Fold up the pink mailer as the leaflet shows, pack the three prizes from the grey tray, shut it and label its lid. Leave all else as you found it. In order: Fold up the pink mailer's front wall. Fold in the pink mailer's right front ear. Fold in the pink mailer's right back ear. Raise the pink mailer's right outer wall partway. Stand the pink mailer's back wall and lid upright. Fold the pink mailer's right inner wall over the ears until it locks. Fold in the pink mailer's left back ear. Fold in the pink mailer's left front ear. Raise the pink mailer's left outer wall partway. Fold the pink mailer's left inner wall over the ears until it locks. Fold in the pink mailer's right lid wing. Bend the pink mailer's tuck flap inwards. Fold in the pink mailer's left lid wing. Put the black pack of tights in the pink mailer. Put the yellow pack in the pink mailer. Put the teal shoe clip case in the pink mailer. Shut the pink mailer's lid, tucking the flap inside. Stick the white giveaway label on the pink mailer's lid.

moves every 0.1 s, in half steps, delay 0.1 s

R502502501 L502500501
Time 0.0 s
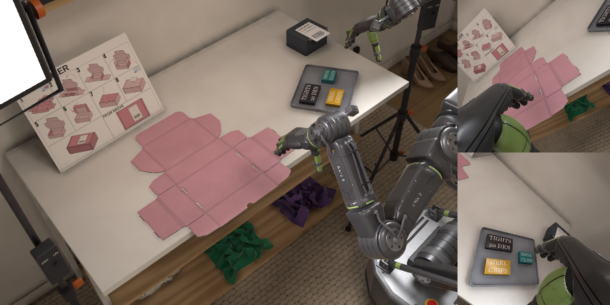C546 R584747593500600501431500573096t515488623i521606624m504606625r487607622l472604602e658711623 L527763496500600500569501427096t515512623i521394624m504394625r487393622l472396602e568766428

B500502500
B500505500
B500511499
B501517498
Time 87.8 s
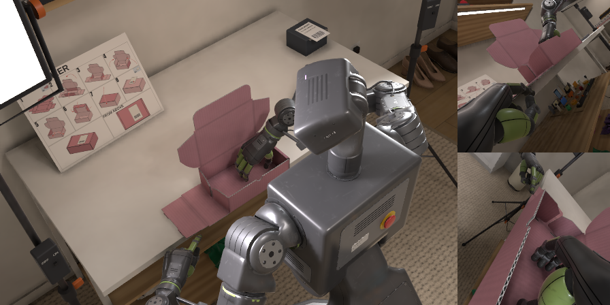C546 R495799519490599513417499445061t514510624i520588625m504583625r487585622l473587609e592749535 L445816455515574566483567428000t532422594i529390621m506460564r491462558l478463554e468773346

Rt501503500i501496500 L493444530500518500500
Rt501502500m500501500 L496444549500530500500
L498456566498542499500
Rt501502501 L501470576498550499500i499498499
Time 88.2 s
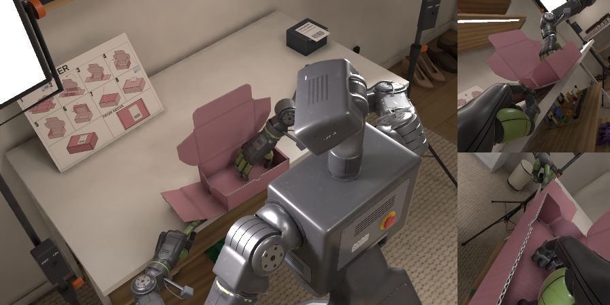C546 R495799519490599513416499445060t514509624i520587625m504583625r487585622l473587609e592750535 L444805463526574562471568432000t532422594i530392622m506460564r491462558l478463554e456771351

Ri501498501 L504478578497552500500
Rt501501501 L509480579495548504500i499497499
L514478578490540510500
Rt502502500 L521472575482528517500i500496498
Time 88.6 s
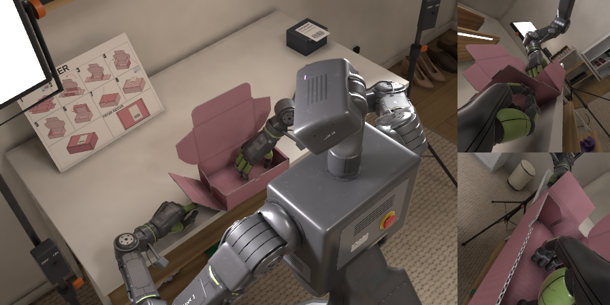C546 R495799519490599513416499445061t514509624i520586625m504584625r487585622l473587609e592749535 L446800479545576547447565446000t532422594i528392622m506460564r491462558l478463554e441773376

L511476553485516516500
Rt501503500i501498500 L478492506502508497500i500495498
L448504466513502482500i500496499e500498493
Rt501502501 L431506449511498488500e492488481
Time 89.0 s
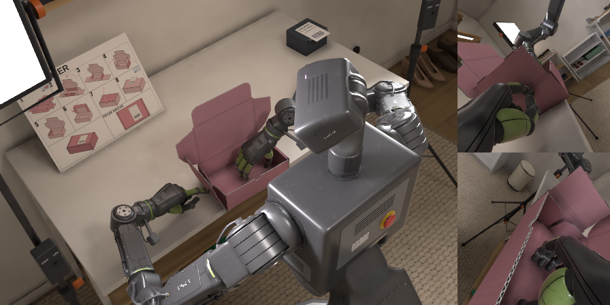C546 R495799519490599513417499445060t514510624i520587625m504584625r487585622l473587609e592749535 L444797485548579538438561450000t532422594i528390621m506460564r491462558l478463554e436770391

Ri501498500 L423500446
Rt501501500 L423488446498500503500i501500500
L438484456494502505500i500502501
L468490476i500502501
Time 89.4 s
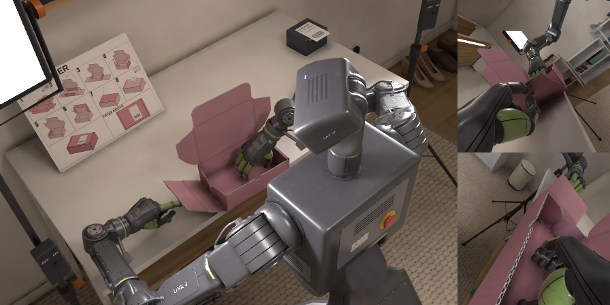C546 R495799519491599513416499445061t513509624i520586625m504584625r487585622l473587609e592749535 L428795473548578540440563451000t532422594i529388621m506460564r491462558l478463554e433766387

hold
Li500501500
hold
hold
L488470496488504516500
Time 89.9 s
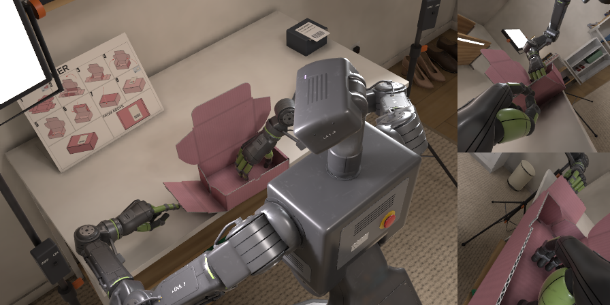C546 R495799519490599513417499445061t513509623i520586625m504584625r487585622l473587609e592749535 L426794471548579539439562451000t532422594i529390621m506460564r491462558l478463554e432764387

L477440491481504528500
L480454490499496522500
L490488493522486507500
L494502495528484499500e517512458
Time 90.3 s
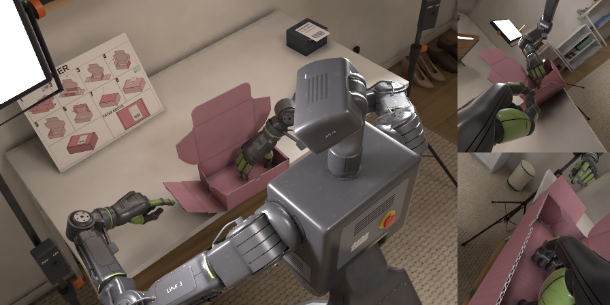C546 R495799519490599513417499445061t513509623i520586625m504584625r487585622l473587609e592749535 L422785469536586537431551448000t532422594i529390621m506460564r491462558l478463554e428758383

L497502498524488498500e514510468
L497502500513494500500
L499504502504498501500
hold
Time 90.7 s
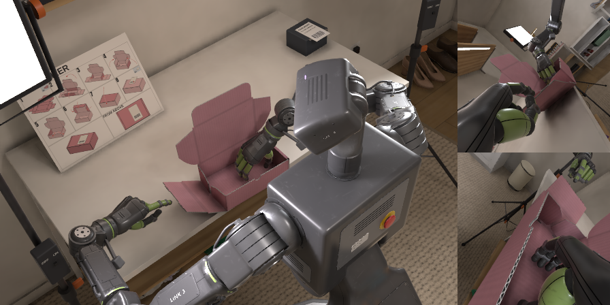C546 R495799519490599513417499445061t513509623i520586625m504584625r487585622l473587609e592749535 L421785469533579552435559451000t532422594i529390621m506460564r491462558l478463554e431760376

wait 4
L503504502
hold
L502502501
hold
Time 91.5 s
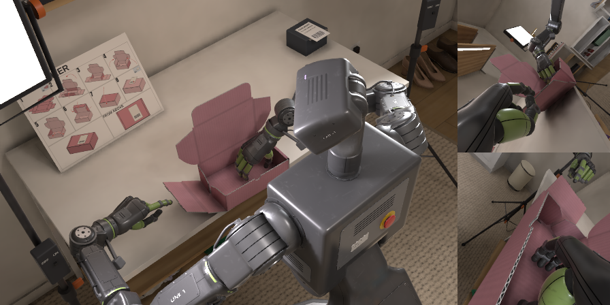C546 R495799519490599513417499445061t513509623i520586625m504584625r487585622l473587609e592749535 L421785469533579552435559451000t532422594i529390621m506460564r491462558l478463554e431760376

hold
Lt500501502
Lt499515515i498501501m500502511r500503504l500500501
Lt494544530i495502502m499490540r499501529l502505512
Lt489571528i493505503m499459557r497475557l500494540
Lt486571513i495503502m498436545r497439556l495460552
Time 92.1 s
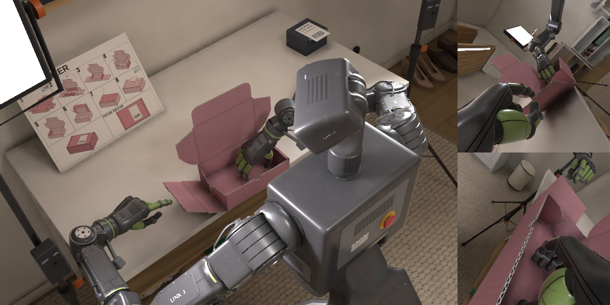C546 R495799519490599513417499445061t513509623i520586625m504584625r487585622l473587609e592749535 L421785469533579552435559451000t531438611i526391622m506462580r490466567l479465557e431760376

Lt488548500m499446520r498431531l493428531
Lt493524495m500471502l495444508
Lm500490499r500482498l497473495
Lt499503499r500495499l500492496
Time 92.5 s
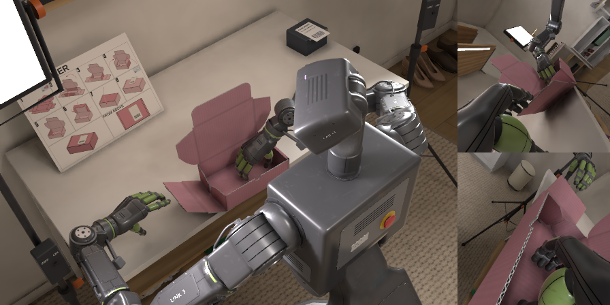C546 R495799519490599513417499445061t513509623i520586625m504584625r487585622l473587609e592749535 L421785469533579552435559451096t516509624i521394624m504398626r488398623l472404606e431760376

L500504503t499499501i500503501m500501500r500501499l500497499
L502508507501502498500
L503510510502502497500t500494501i500501500m500501500r500504500l499500500
L504510511t500488503i500503501m500502500
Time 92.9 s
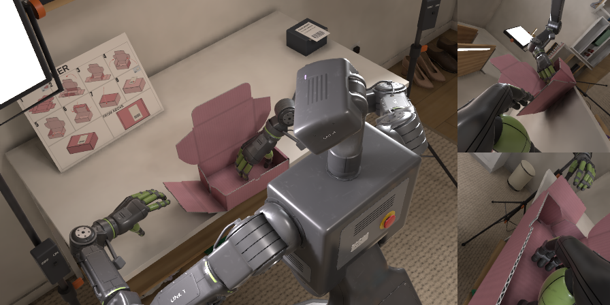C546 R495799519490599513417499445061t513509623i520586625m504584625r487585622l473587609e592749535 L422786469533579552435559452096t515511623i521396625m504396625r488396622l472398603e431761377

L504508511501500498500t500497501m500501500r500504500l500503502
L503508510501502498500t500491502i499508502m500503500
L503510510501502498500t500501499i500504500m500505500r500504500l500501500
L503510510501500498500i500503499m500505500r500503500l500502501
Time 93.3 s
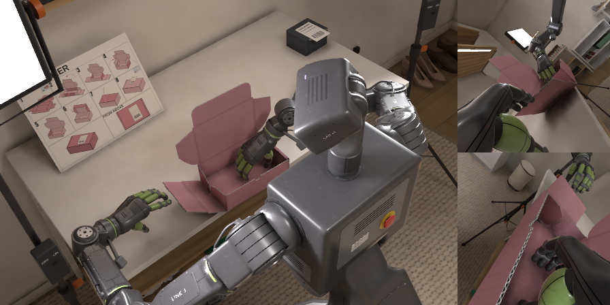C546 R495799519490599513417499445061t513509623i520586625m504584625r487585622l473587609e592749535 L422787471535577553436561453089t515503625i521400626m504397625r488400622l472400605e432762379

L504510511501500496500i500501499m500505500r500505500
L504510511501502496500i500503500m500505500l500504502
L503510510501502498500t500495499i500505500m500505500r500504500l500501501
L504510508t500499500i500502500m500501500r500503500l500504502
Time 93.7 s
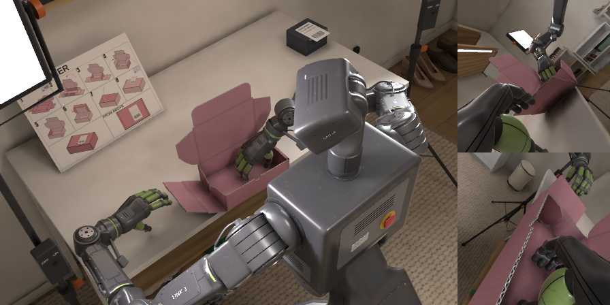C546 R495799519490599513417499445061t513509623i520586625m504584625r487585622l473587609e592749535 L423789473538576553437563455082t515503625i521405626m504405625r488406622l472403606e432764382

L504508508501502498500t500489501i500507500m500505500r500505500l501506502
L503508510502502497500t500497500i500504500l501504502
L502510511t500494499i500504500m500505500r500505500l500504501
L504510511501500498500t500503499m500501500r500503500
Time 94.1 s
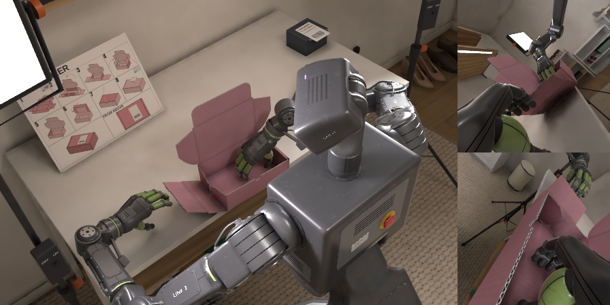C546 R495799519490599513416499445061t513509623i520586625m504584625r487585622l473587609e592749535 L424790475539575554437564456069t515495626i521412626m504410625r488410622l473409608e433765384

L504510511501502498500t500491500i500507500m500504500r500504500l500505501
L503510510501502498500t500497500i500504500m500505500
L504508508502500497500i500504500m500505500r500505500l500505500
L504510508t500498499i500502500m500505500l500503500
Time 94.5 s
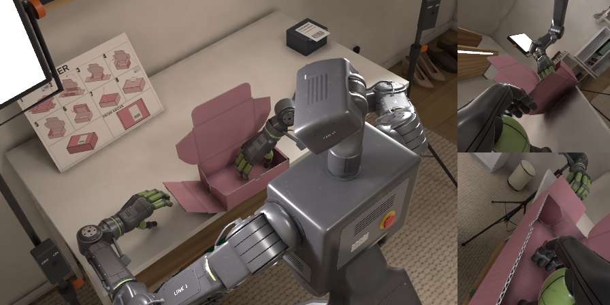C546 R495799519490599513417499445061t513509623i520586625m504584625r487585622l473587609e592749535 L425792477541574554438566457060t515490625i521417626m504414625r488415622l472413609e433766386

L518506519502502497500i500503500m500504500r500503500l500503500
L545496533505502494500t500496500l500501500
L559480541504500491500m500501500r500503500l500503500
L559464541507498490500t500490499i500505499m500503499l500502500e510512503
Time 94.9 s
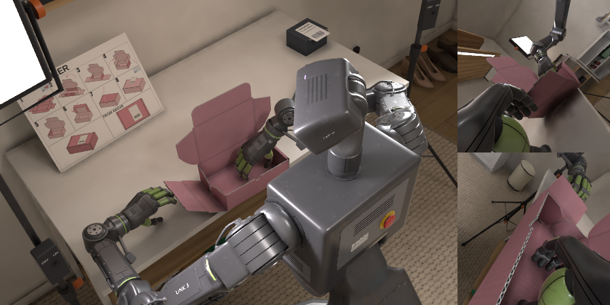C546 R495799519490599513417499445061t513509623i520586625m504584625r487585622l473587609e592749535 L430792481544571556440569460054t515488624i521419626m504419625r488419622l472417609e435769388

L555456541508498489500t501481497i500510499m500505499r500504500l500503500
L556456539507500490500t502471493i500516497m500509498
L559462541506500492500t501482496i500511498m500507499r500502500l500502500
L564472545t499513503i500495501m500499502
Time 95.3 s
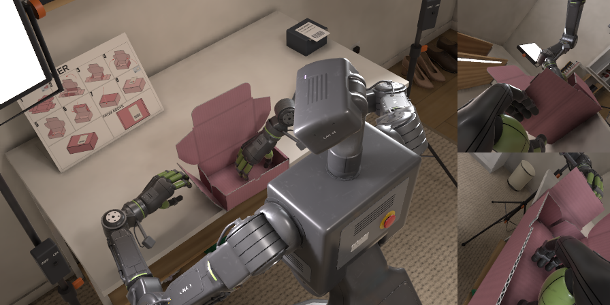C546 R495799519490599513417499445061t513509623i520586625m504584625r487585622l473587609e592749535 L443782490548564559446575463026t516469622i521430624m504426624r488423622l472421609e438771390

L567490547m500495502e512512521
L565510546502498501500m500494502e516516522
L553524537500496507500t500507501i500495501e515514516
L534530525495494516500i500494501m500499500e502504507
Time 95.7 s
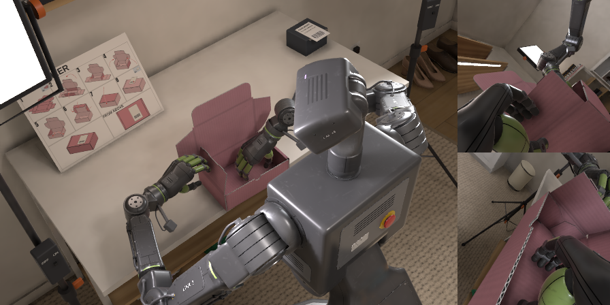C546 R495799519490599513417499445061t513509623i520586625m504584625r487585622l473587609e592749535 L457779499549563561447577464039t515480624i521428625m504424625r488423622l472421609e441775394

L518528516493492522500t500501500i501494501
L507520510495490526500i501496500
L504512508500488527500
L504512508501486528500
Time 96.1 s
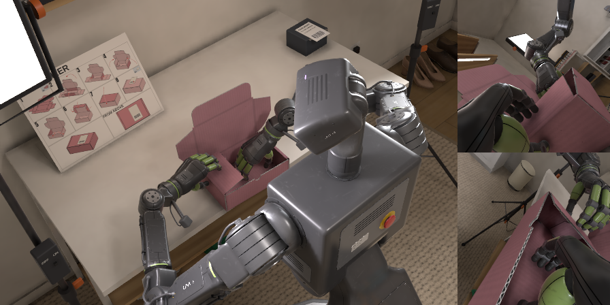C546 R495799519490599513417499445061t513509623i520586625m504584625r487585622l473587609e592750535 L461784503535571561438567458045t515483625i521421626m504423625r488423622l472421609e440774394

L501512508501486528500t500497500i500501500m500501500r500505500l500505500
L500512507502488531500t500492499i499505500m500502500
L500512507502488534500t500492499l500503500
L500512507504488535500i499506500m500502500l500501500
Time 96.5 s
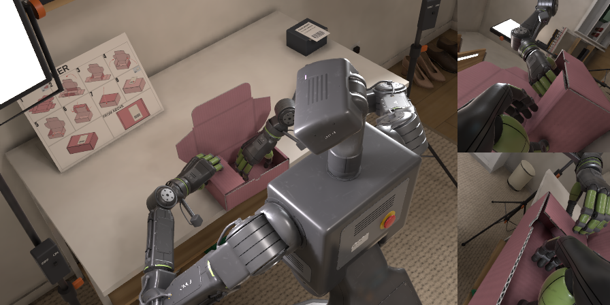C546 R495799519490599513416499445061t513509623i520587625m504584625r487585622l473587609e592750535 L461786504513576564429552452043t515480624i521420625m504424625r488427622l472425609e438772391

L500514507504490535500t500495499i500505499m500502499r500501500l500501500
L500520507502490534500t499495499i500505499m500502499r500502500l500502500
L497524508499492534500i500505500m500502500l500502500
L497530508495494536500t500497500i500504500
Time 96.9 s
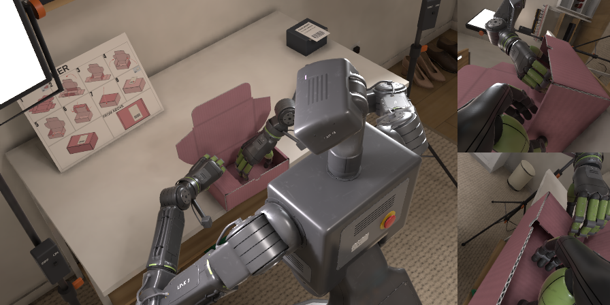C546 R495799519490599513416499445061t513509623i520587625m504584625r487585622l473587609e592750535 L460788506488574566422534447035t515476624i521424625m504427625r488429622l472427609e436770390

L495534506495496536500m500501500
L495536504495496536500
L496530502495498531500t501495500i500505500m500502500r500502500l500502500
L494516501493498520500t501495499m500503500
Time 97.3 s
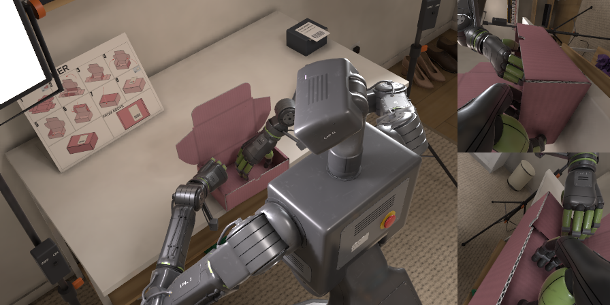C546 R495799519490599513416499445061t513509623i520587625m504584625r487585622l473587609e592750535 L459793506466569564418511444031t515473624i521426625m504428625r488430622l472428609e439773392

L494508501492498511500t501494499i500506500m500503500r500503500l500503500
L496506499494500508500t500493498i500507499m500504499r500503500l500503500
L496504499495500506500t500493498
L496504499494500508500t500492498i500507498m500504499r500502500l501502500
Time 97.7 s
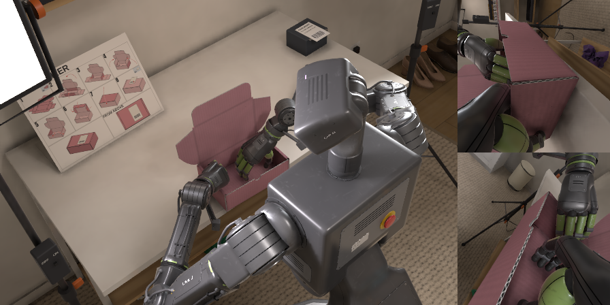C546 R495799519490599513416499445061t513509623i520587625m504584625r487585622l473587609e592750535 L458795506458568561417500444022t516468623i520429625m504432625r488433622l472431609e440774394

L496504499495500506500i500509498
Lt501492498i500510498m500504499l500501500
Lt501491497i500511498m500504499r500501500l500501500
Lt501490497
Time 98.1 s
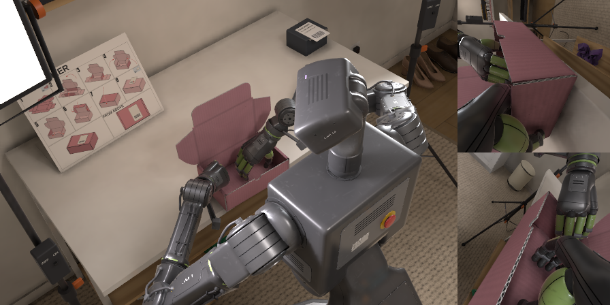C546 R495799519490599513416499445061t513510623i520587625m504584625r487585622l473587609e592750535 L458795506456568559417496444020t516466623i520429625m504433625r488435621l473433609e439774395

Lt501488496i500512498m500505499l500501500
Lt501487496m500505499r500501500l500501500
L496504499503500492500t501486495i500513497m500506499l500501500
L494504498509500484500t501484494i500514496r499502500l500501500
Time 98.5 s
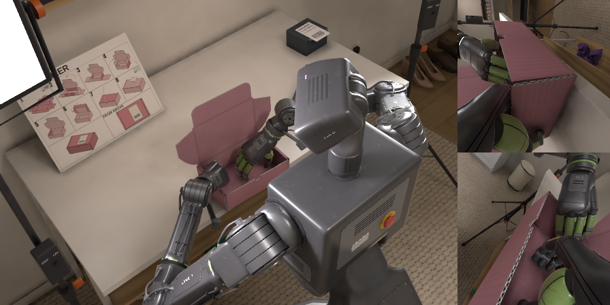C546 R495799519490599513417499445061t513509623i520587625m504584625r487585622l473587609e592750535 L458795506456568559417496444018t516465623i520430625m504434625r488436621l472434609e439774395

L494504498514500481500t501483494i500515496m500507498l500502500
L494504498514500481500t502482493m501508497
L494502498513500480500t503481493i500516496r501504499
L493502500514500478500
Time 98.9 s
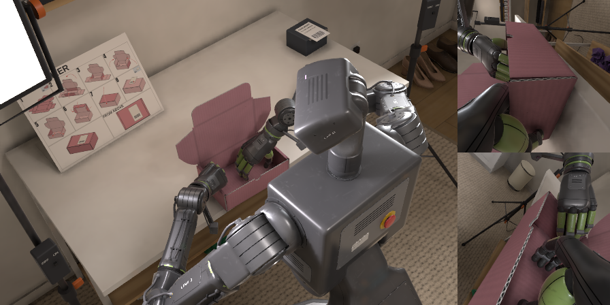C546 R495799519490599513417499445061t513509623i520587625m504584625r487585622l473587609e592750535 L458795506465567565418511444017t514464622i521431625m504433625r487436622l472436609e439773390

L491502498515498479500t504479492m500510497r501506498
L492502497514498481500
Lt506477491i499516495m500511496r500508497l501503499
L493500500504498495500
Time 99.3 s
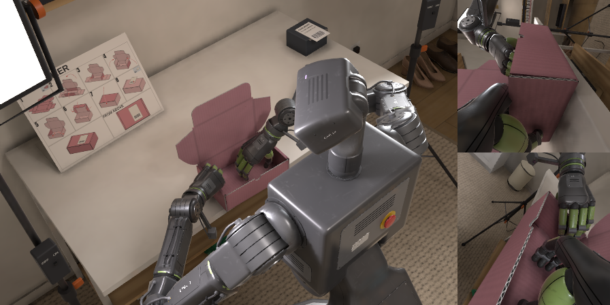C546 R495799519490599513416499445061t513510623i520587625m504584625r487585622l473587609e592750535 L458795505475565572421529446016t513464622i521433625m505433626r488433623l472434610e438771385

Lt507476490i499516495m500512495
Lt508475489r501510497l500503499
L494502501
L494510501504500495500t507481492i499513496m500511495r501509497
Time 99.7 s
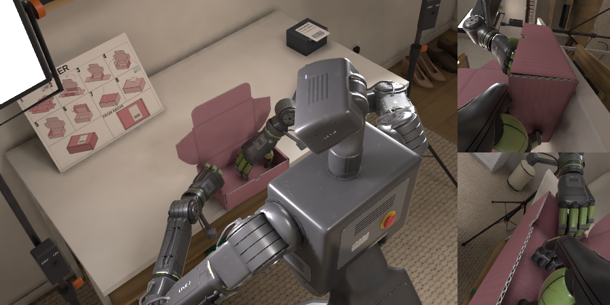C546 R495799519490599513416499445061t513510623i520587625m504584625r487585622l473587609e592750535 L458795505475565572421529446016t513464622i521433625m505433626r487433623l472435609e438771385

L496522499505500494500t507485495i499511497m500510496r500508497l501502500
L496532499502498494500t508488496i499509497m500509496
L496540499t508490498i499508498m500508497
L496542499t504491498i500508498m500506498r501505498l501502500
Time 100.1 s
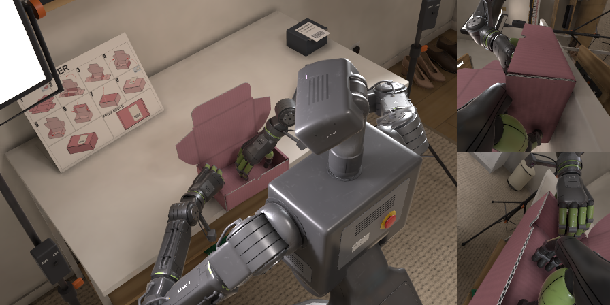C546 R495799519490599513416499445061t513510623i519587625m504584625r487585622l473587609e592750535 L458795505476563574421532447016t512464622i521433625m504433626r487433623l471433609e437770385

Lt504491498i500507498r501504499
Lt504492498
Li500506498m500506498r500504499
Lt505493499i500506499
L496542499
L496544499t505494499i500506499m500506498r501504499
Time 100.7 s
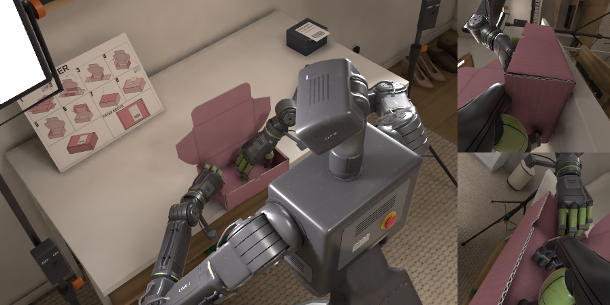C546 R496799519490599514416499445060t513510623i519587625m504584625r487585622l473587609e592750535 L458796506477564574422533447018t511465623i521433625m504432626r487432622l471432610e437770385

hold
hold
hold
L496548499
L496550499
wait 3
L494538498t506485495i500510497m501508498
L493524500t507473488i500517494m501511496r501506498
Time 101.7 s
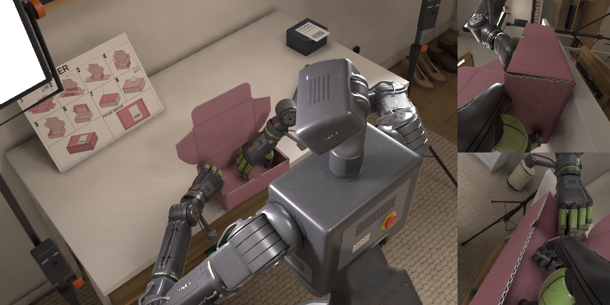C546 R496799519490599514416499445060t513510623i519587625m504584625r487585622l473587609e592750535 L458796506478564574422534447018t511466623i521433625m503432626r487432622l471432610e437770385

L494510501t508469486i500519494m501513496r501507498l502504499
L496500499500500503500t506477491i499514496m500510497r500505499l501503499
L497498500493500512500t501492498i499505499m500503499r500501500l500501500
L499500502486500522500t499502500i499499500m500498500r500498500l499498500
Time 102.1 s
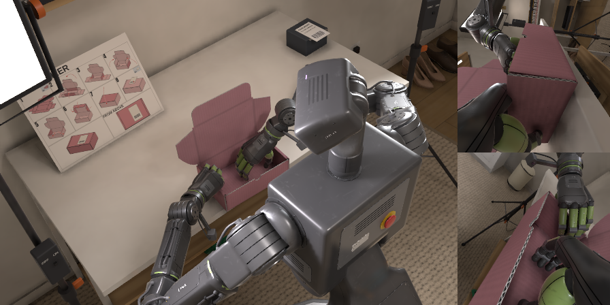C546 R495799519490599513416499445061t513510623i519587625m504584625r487585622l473587609e592750535 L458795505477565573421531447016t512465623i521433625m504433626r488432622l472433609e437770385

L499500502484498525500t499503500i500498500m500497500r500497500l499496500
L500500503483498527500
L499502504481498528500
L499504504483500527500m500501500
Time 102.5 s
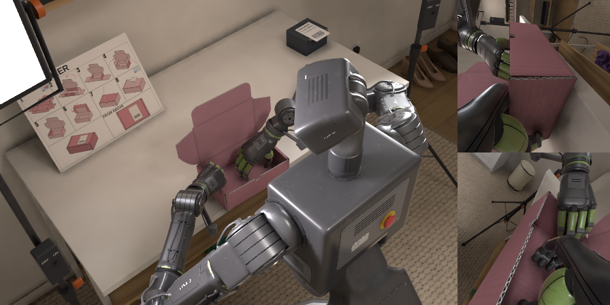C546 R495799519490599513417499445061t513510623i520587625m504584625r487585622l473587609e592750535 L457795505465568564418510444023t512467623i521429626m504430626r487430622l471430609e438772390

L499504502488500516500
Li500503499
Li500504499
L499506502500500500500t503500501i501502499m500507499r500507499l502506500
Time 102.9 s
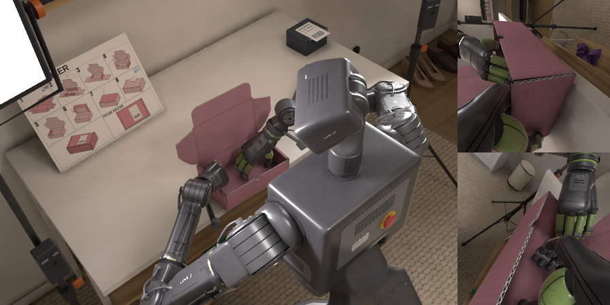C546 R495799519490599513416499445061t513510623i520587625m504584625r487585622l473587609e592750535 L457794505456568559417495444024t512468623i521427626m504430626r487430622l471429609e438772395

Li501500500m500502499
L497506500r500506499l501506500
Lt501498500i500499500r500505500l500505500
Lt501498501r500505500l500505500
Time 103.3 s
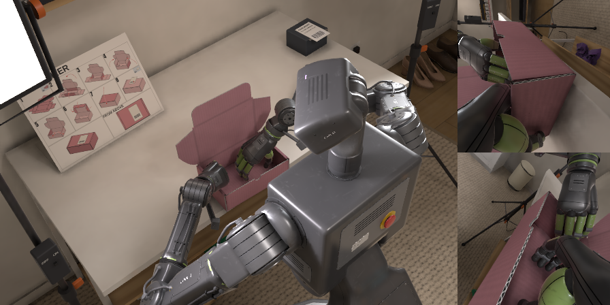C546 R495799519490599513416499445061t513510623i520587625m504584625r487585622l473587609e592750535 L457795506456568559417495444024t514468624i521427625m504431626r487436621l473435609e438773395

Lr500499500l500505500
Lt500497500l500505500
Lt500495500i500499500l500505500
Lt500495500l500505500
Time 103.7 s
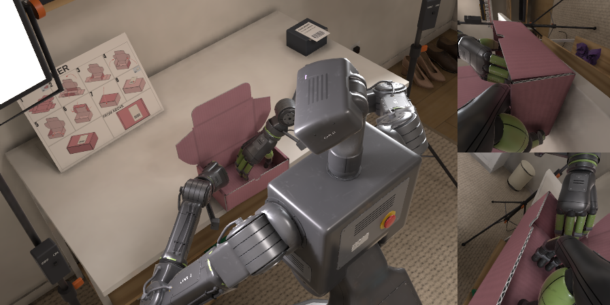C546 R495799519490599513417499445061t513510623i520587625m504584625r487585622l473587609e592750535 L457795505456568559417495444022t515466625i521426625m504431626r487436622l472441609e438772395

Lt500498500l500504500
Lt501488495i500507499m501505498r500498500l500487500
Lt503475488i499514497m501509497l501487499
L500504500501500498500t505466481i499520495m501512496r500499500
